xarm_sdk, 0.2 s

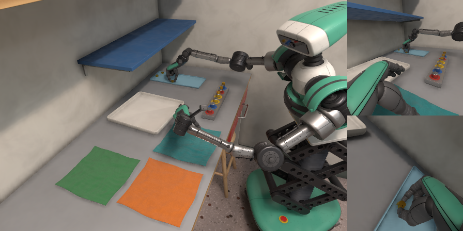R 701 -559 20, 1 1 -100, 96 -29 1, 6, tips 15 31 124, 16 60 125, 7 44 65, -9 40 58, -21 40 53. L 581 34 115, -40 -54 -74, -45 82 -35, 96, tips 15 12 123, 21 -106 124, 4 -106 125, -12 -107 122, -28 -104 102. Base. Camera 606 964 760, 5 -83 -56, -100 -3 -5
right.set_servo_cartesian([700.8, -558.9, 20.0, 179.7, -0.5, 73.4])
right.set_gripper_position(54)
right.move_thumb(15.3, 30.6, 123.7)
right.move_index(15.8, 59.6, 124.8)
right.move_middle(6.8, 43.9, 65.1)
right.move_ring(-9.4, 40.4, 57.6)
right.move_little(-21.2, 40.2, 52.6)
left.set_servo_cartesian([581.1, 33.7, 114.8, -154.8, -35.1, -166.3])
left.set_gripper_position(850)
left.move_thumb(15.1, 12.1, 123.1)
left.move_index(21.1, -105.7, 124.2)
left.move_middle(4.0, -106.2, 125.3)
left.move_ring(-12.5, -106.9, 121.5)
left.move_little(-28.1, -104.4, 102.2)
base.move(0.0, 0.0, 0.0)

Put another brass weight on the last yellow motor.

right.set_servo_cartesian([700.2, -558.9, 29.4, 179.6, -0.5, 73.4])
right.set_gripper_position(0)
right.move_thumb(16.2, 43.5, 120.3)
right.move_index(17.6, 47.7, 120.6)
right.move_middle(6.8, 43.9, 63.1)
right.move_ring(-9.5, 40.8, 56.9)
right.move_little(-21.1, 41.0, 51.3)
left.set_servo_cartesian([580.9, 33.8, 114.9, -154.8, -35.1, -166.3])
base.move(0.0, 0.1, 0.0)
